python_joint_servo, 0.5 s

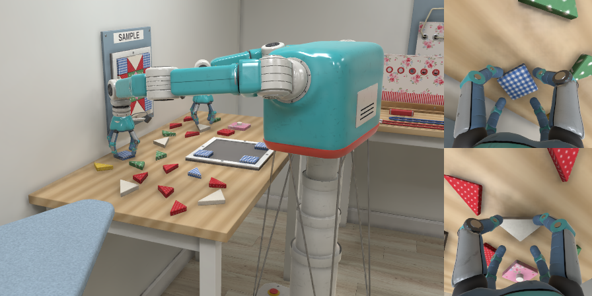R joints 85 30 -83 51 -85 79 -52, 599 -170 42, -1 1 -100, -1 -100 -1, 68, tips 0 -41 123, 40 0 123, 0 41 123, -40 0 123. L joints 80 38 -81 48 -86 78 -146, 614 276 25, 0 0 -100, -99 -15 0, 67, tips 0 40 123, 40 0 123, 0 -40 123, -40 0 123. Torso joints 402. Base. Camera -518 1374 535, 52 -79 -31, -83 -55 1
right.servo_j([1.478, 0.517, -1.455, 0.897, -1.481, 1.372, -0.907])
right.gripper.move(0.068)
right.move_thumb(0.000, -0.041, 0.123)
right.move_index(0.040, 0.000, 0.123)
right.move_middle(0.000, 0.041, 0.123)
right.move_ring(-0.040, 0.000, 0.123)
left.servo_j([1.390, 0.655, -1.416, 0.836, -1.507, 1.354, -2.549])
left.gripper.move(0.067)
left.move_thumb(0.000, 0.040, 0.123)
left.move_index(0.040, 0.000, 0.123)
left.move_middle(0.000, -0.040, 0.123)
left.move_ring(-0.040, 0.000, 0.123)
torso.move(0.402)
base.move(0.000, 0.000, 0.000)

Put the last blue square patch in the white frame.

right.servo_j([1.478, 0.515, -1.455, 0.894, -1.481, 1.373, -0.908])
right.move_thumb(0.000, -0.040, 0.124)
right.move_index(0.041, 0.000, 0.124)
right.move_middle(0.000, 0.040, 0.124)
right.move_ring(-0.041, 0.000, 0.123)
left.servo_j([1.369, 0.634, -1.417, 0.802, -1.510, 1.332, -2.574])
left.gripper.move(0.068)
left.move_index(0.041, 0.000, 0.123)
left.move_middle(0.000, -0.041, 0.123)
left.move_ring(-0.041, 0.000, 0.123)
